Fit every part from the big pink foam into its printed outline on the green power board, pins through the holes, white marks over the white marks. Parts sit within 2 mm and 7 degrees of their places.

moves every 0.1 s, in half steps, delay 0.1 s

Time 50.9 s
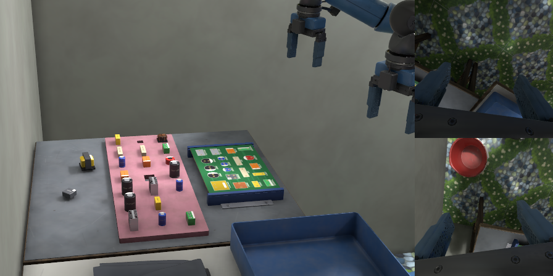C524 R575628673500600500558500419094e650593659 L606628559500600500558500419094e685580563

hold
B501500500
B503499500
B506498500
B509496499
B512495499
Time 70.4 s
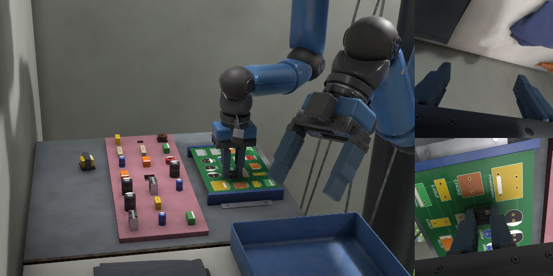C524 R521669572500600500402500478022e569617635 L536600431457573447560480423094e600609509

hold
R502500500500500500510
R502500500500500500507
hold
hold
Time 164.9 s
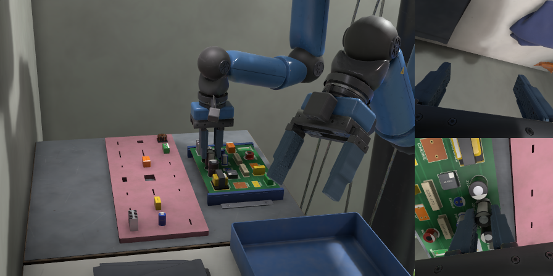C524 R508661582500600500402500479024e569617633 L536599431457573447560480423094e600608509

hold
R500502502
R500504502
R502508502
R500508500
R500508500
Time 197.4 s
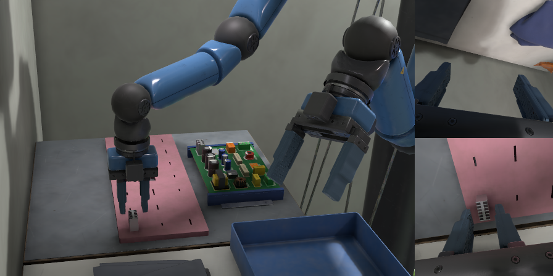C524 R469663519500600500598500522034e520587578 L536599431457573447560480423094e600608509

R500514500
R498520500500502500500
R498524500
R500518500
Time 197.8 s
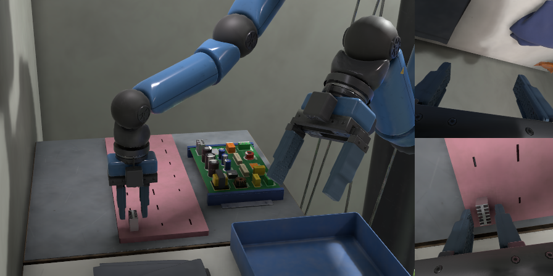C524 R469668519500600500598500521034e519585577 L536599431457573447560480423094e600608509

R500510500500500500479
hold
hold
hold
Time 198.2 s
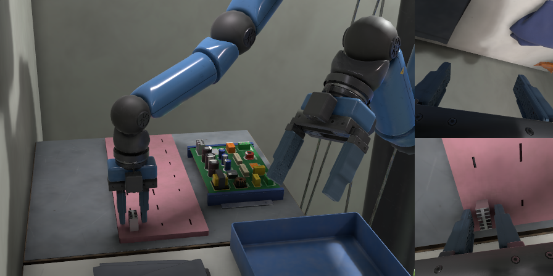C524 R469669519500600500598500521018e518584576 L536599431457573447560480423094e600608509

hold
hold
R500498500
R500488500500500500495
R502474502
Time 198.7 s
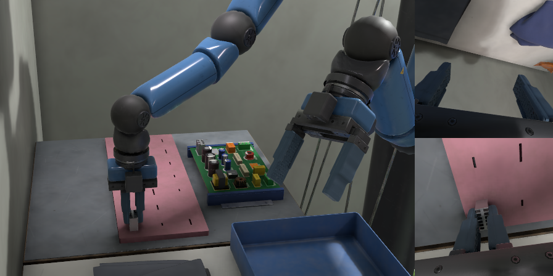C524 R468668519500600500598500521016e519584577 L536600431457573447560480423094e600608509

R506454512
R511438524
R524440545
R535452565
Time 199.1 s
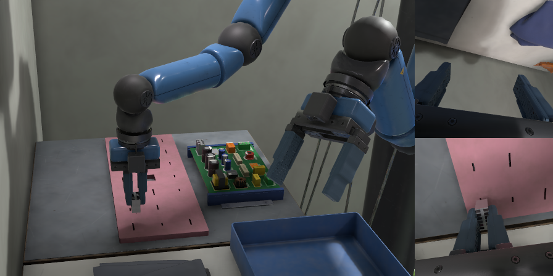C524 R471656525500600500598500521016e525595584 L536600431457573447560480423094e600608509

R545472588
R550490602
R554500610502500500500
R556500612
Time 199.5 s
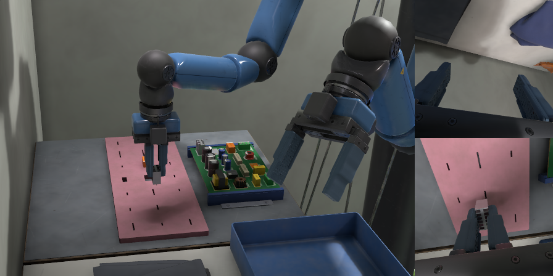C524 R482652546499600500598501521016e537609602 L536599431457573447560480423094e600608509

R558502614
R558502612
R556500612
R556500612
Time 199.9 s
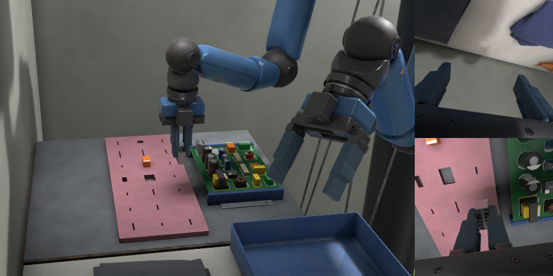C524 R494652570499600500598501521016e553616620 L536599431457573447560480423094e600608509

R558502612
R556502612
R550502602
R545504588
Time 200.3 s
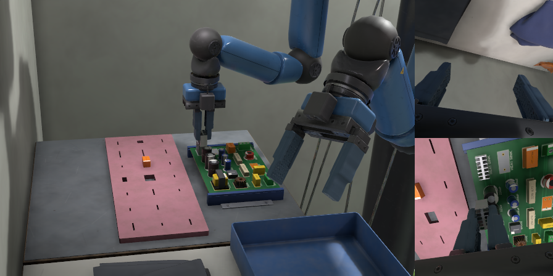C524 R506652594500600500598500521016e572617633 L536599431457573447560480423094e600608509

R535512567
R524522547
R511534526
R504542512
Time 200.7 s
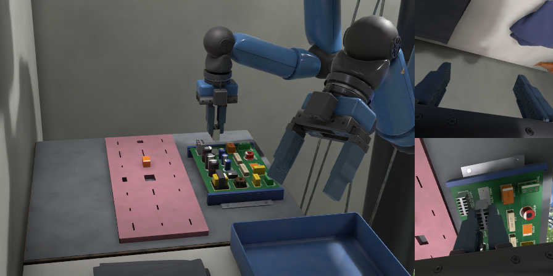C524 R512657605500600500598500521016e583615637 L536599431457573447560480423094e600608509

R502536504
R500522500
R500510500
hold
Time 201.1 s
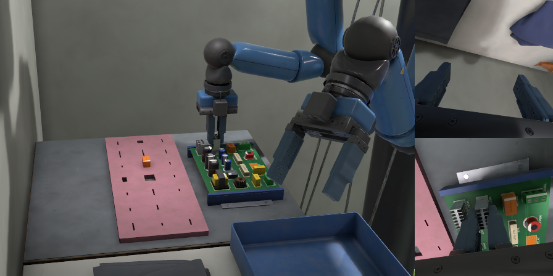C524 R512663606500600500598500521016e584615638 L536599431457573447560480423094e600608509

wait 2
R500500500
R500502500
R500504500
R500506500
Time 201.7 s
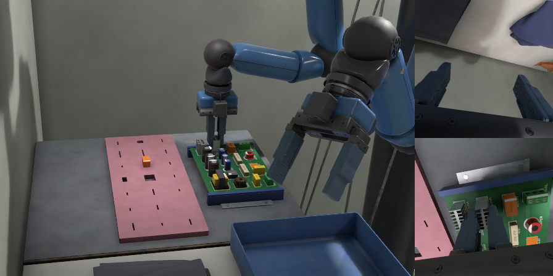C524 R512663606500600500598500521016e584615638 L536599431457573447560480423094e600608509

R500508500
R500510500
R500508500
hold
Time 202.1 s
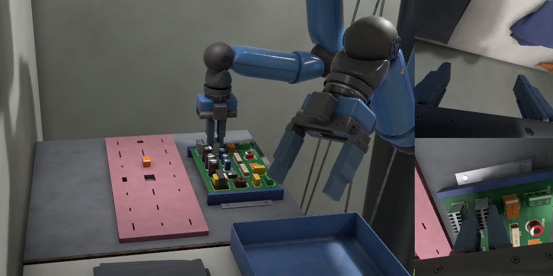C524 R512665606500600500598500521016e584615638 L536599431457573447560480423094e600608509

hold
R500500500500500500510
R500500500500500500507
hold
hold
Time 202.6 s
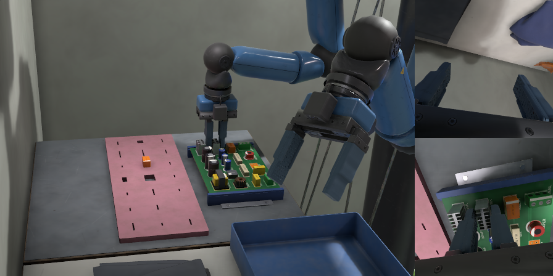C524 R512665606500600500598500521025e584615638 L536599431457573447560480423094e600608509

R500496500
R500486500
R500476500
R498468500
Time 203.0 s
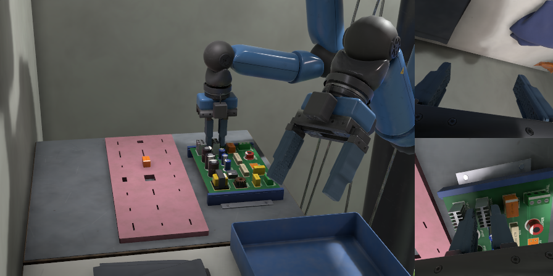C524 R512663606500600500598500521023e584615638 L536599431457573447560480423094e600608509

R492468498500500498512
R474478491
R455492484500500500500
R427500475
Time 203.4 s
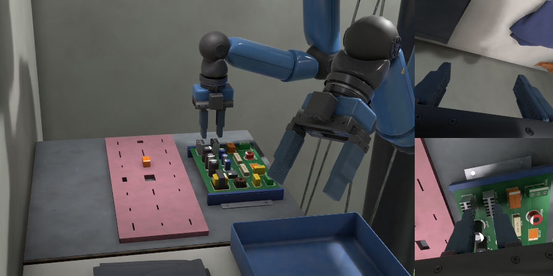C524 R506658604500600500598500521035e578616635 L536599431457573447560480423094e600608509

R405502468
R391504462
R387510460
R399522464
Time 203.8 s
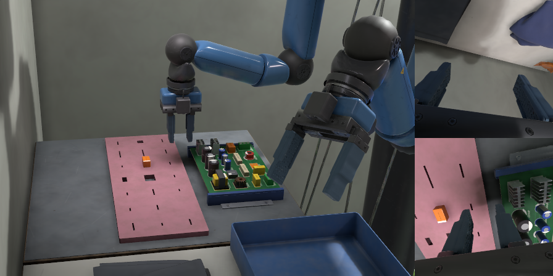C524 R483660596501600500598499521035e555617625 L536599431457573447560480423094e600608509

R419532473
R445530482
R466522489
R486512495
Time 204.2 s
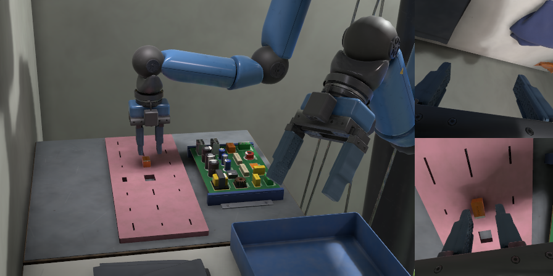C524 R469666591501600500598499521035e543614621 L536599431457573447560480423094e600608509

hold
hold
hold
R498508500
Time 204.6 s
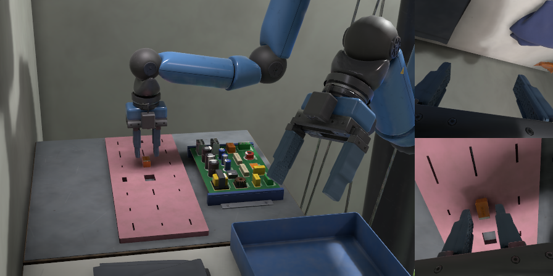C524 R469666591500600500598500521035e543614620 L536599431457573447560480423094e600608509

R498516500
R498520500
R500522500
R500516500
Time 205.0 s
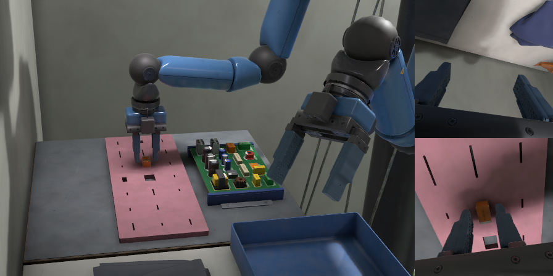C524 R469670591500600500598500521035e543614620 L536599431457573447560480423094e600608509

R502510500500500500479
hold
hold
hold
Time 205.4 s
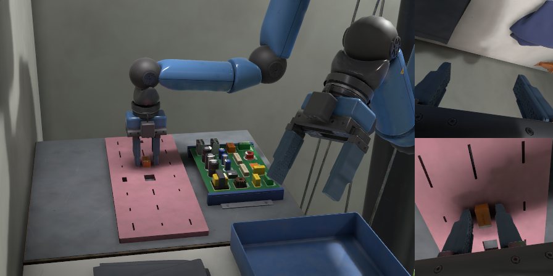C524 R469672591500600500598500521035e543614620 L536599431457573447560480423094e600608509

hold
R500500502
R500498502
R500488500
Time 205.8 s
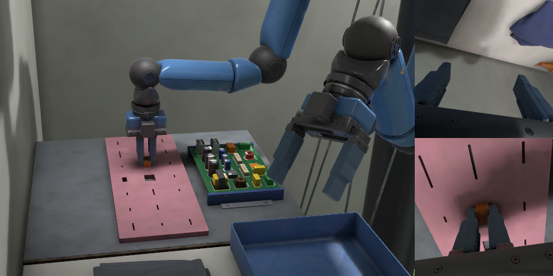C524 R469672591500600500598500521017e543614621 L536599431457573447560480423094e600608509

R502474500500500500495
R514452499
R530436497
R554440496
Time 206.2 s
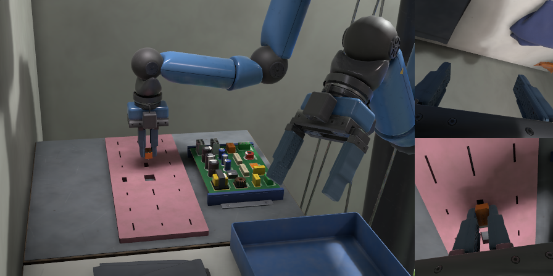C524 R472662591500600500598500521017e545615621 L536600431457573447560480423094e600608509

R578454495
R602476494
R620492493
R628500491
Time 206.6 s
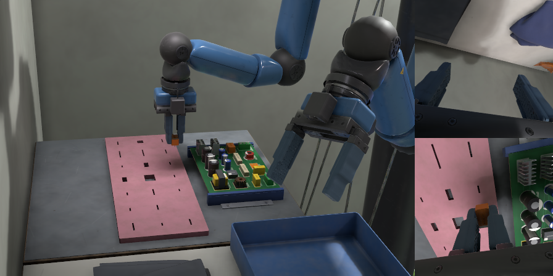C524 R493656589499600500598501521017e561617627 L536600431457573447560480423094e600608509

R628500491
R628502493
R624504493
R608510492
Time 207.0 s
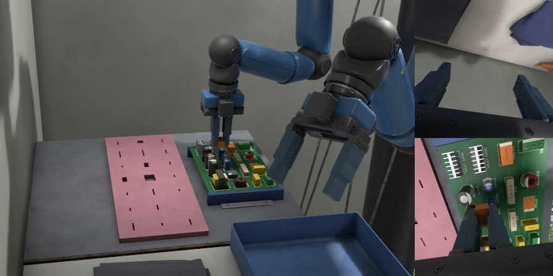C524 R521656587499600501598501521017e577616641 L536599431457573447560480423094e600608509

R588520493
R564536497
R540546498
R520538499
